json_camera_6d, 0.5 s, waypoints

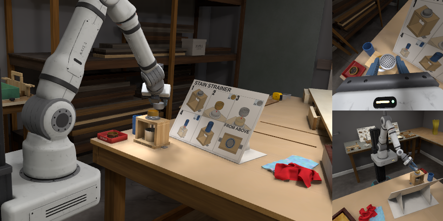R -31 -35 1499, 8 44 90, 99 8 -13, 46. Camera 506, 5 -97 -23
{"arm": {"position": [-0.031, -0.035, 1.499], "rotation": [0.123, -0.897, 0.424, 0.989, 0.075, -0.127], "gripper": 0.046}}

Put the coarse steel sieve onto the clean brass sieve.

{"arm": {"position": [-0.055, -0.029, 1.523], "rotation": [0.108, -0.898, 0.427, 0.993, 0.076, -0.091], "gripper": 0.037}}
